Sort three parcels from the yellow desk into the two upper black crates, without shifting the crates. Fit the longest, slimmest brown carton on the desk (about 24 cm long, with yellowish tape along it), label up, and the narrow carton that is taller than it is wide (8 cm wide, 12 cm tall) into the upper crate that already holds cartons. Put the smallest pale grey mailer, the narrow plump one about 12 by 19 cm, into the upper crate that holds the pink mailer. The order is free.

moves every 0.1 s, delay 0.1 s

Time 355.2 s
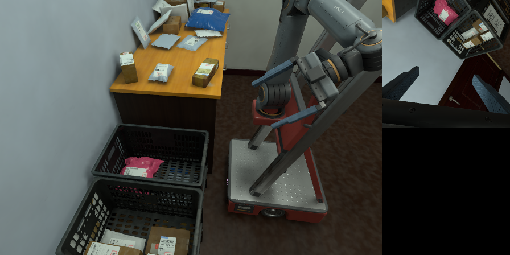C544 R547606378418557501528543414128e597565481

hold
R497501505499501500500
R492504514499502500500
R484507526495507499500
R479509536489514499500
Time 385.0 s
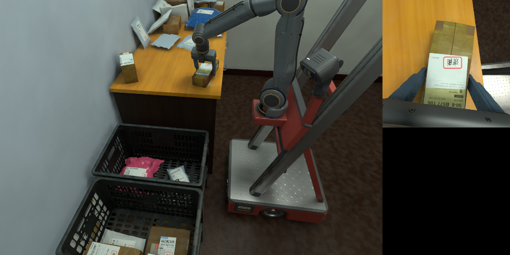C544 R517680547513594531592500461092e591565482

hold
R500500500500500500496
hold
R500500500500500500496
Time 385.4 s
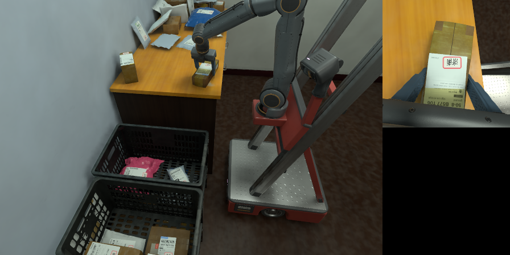C544 R517680547513594531592500461085e591565482

hold
R500496500
R500488500
R500478500500500500506
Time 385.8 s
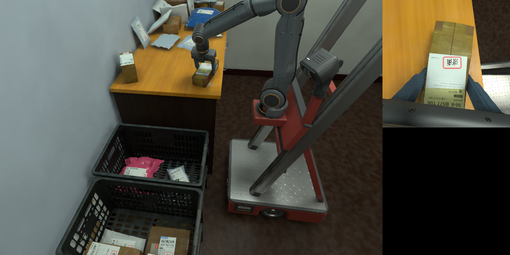C544 R517678547513594531592500461084e592565482

R500470500
R500468500
R499473500
R500484500
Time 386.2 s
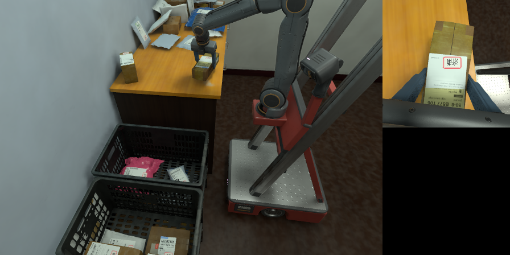C544 R517666547513594531592500461084e596565480

R500493500
hold
hold
R496491495
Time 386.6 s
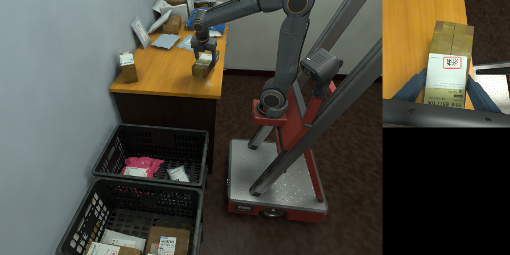C544 R517665547513594531592500461084e597565479

R492483488500499500500
R482482474500495501500
R474488461500491500500
R468495454500488500500
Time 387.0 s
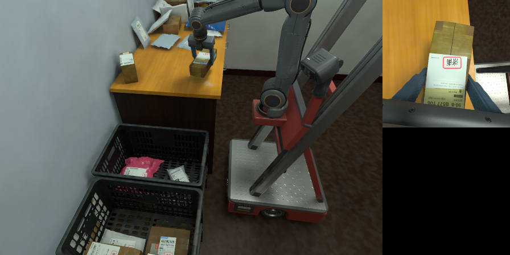C544 R510659536511594532595500468084e598565479

R466500452500486500500
R466503452499485501500
R467506452499484500500
R467508452499484500500
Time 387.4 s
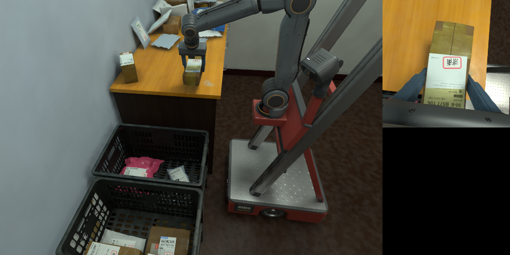C544 R497660516504594534599500489084e594565480

R467510452499485500500
R467510452499485501500
R466512452499484501500
R467512452500484500500
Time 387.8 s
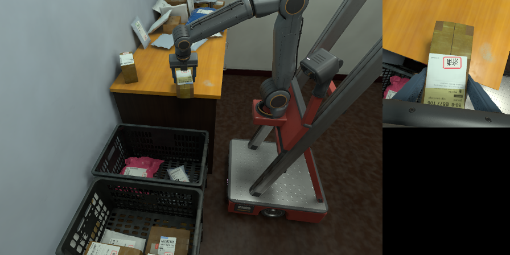C544 R485664499497594534600500508084e588565479

R467513452500485500500
R467514452499485500500
R467514453499484500500
R467514452499484500500
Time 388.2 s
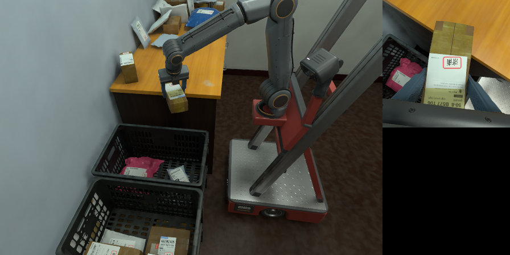C544 R471669479490594533595500530084e577567475

R468515452500484501500
R468516453500484501500
R468517453499484500500
R467517454499485500500
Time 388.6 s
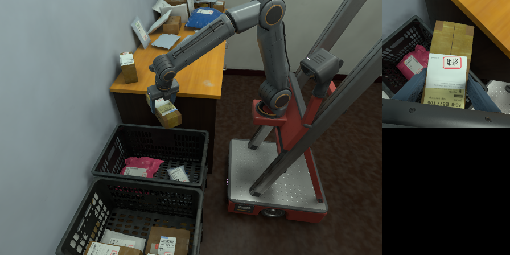C544 R458676458483594530586500551084e565570469

R467518453500485501500
R468518453500484501500
R469519454499484501500
R468519454499484500500
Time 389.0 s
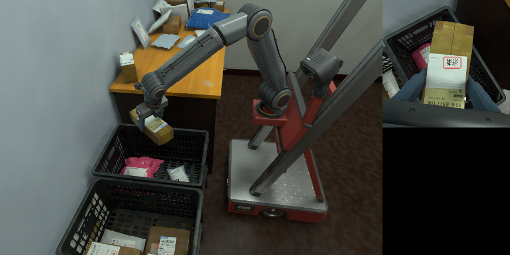C544 R443685436476594524570500571084e549579458

R468520453500484500500
R469521454500485501500
R470522454499485501500
R470523455499484501500
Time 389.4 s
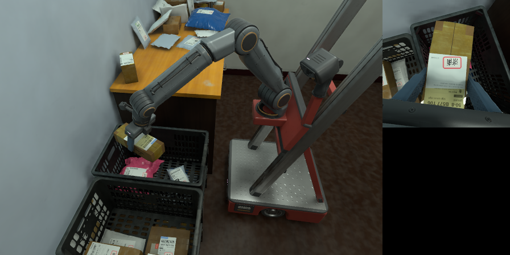C544 R430694416472594518553500585084e538589448

R469524455500484501500
R470524456500485501500
R471526457499485500500
R472528458499484500500
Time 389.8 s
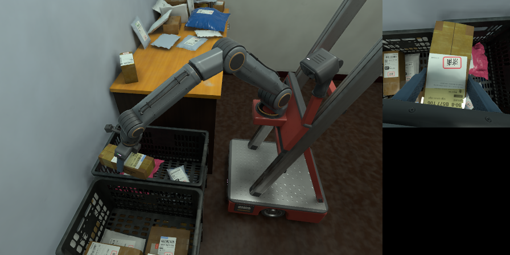C544 R420703400469594512535500594084e529599441

R472532460500485501500
R475535463500489501500
R479536469500493501500
R486530480499496501500
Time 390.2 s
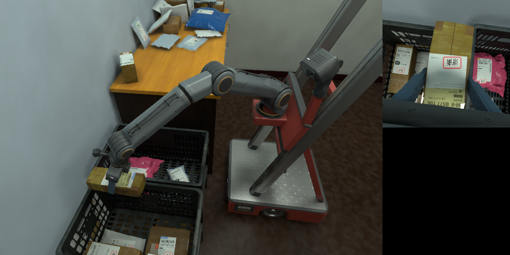C544 R409717383467594506517499598084e519617432

R493522491
R497510498
R499503500
hold
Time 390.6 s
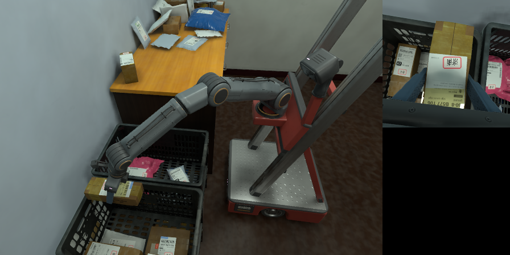C544 R406725379466594505515500599084e516627428

hold
R500510501
R499525501
R499541501
R498549501
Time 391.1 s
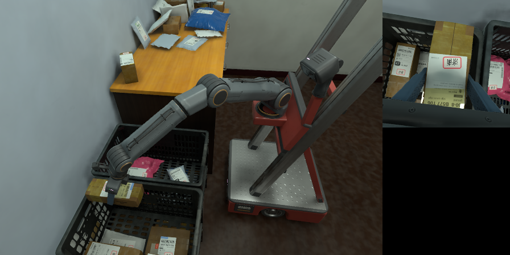C544 R406731379467594505515500599084e515629428

R499555501
R499556502
R499555501
R499555501
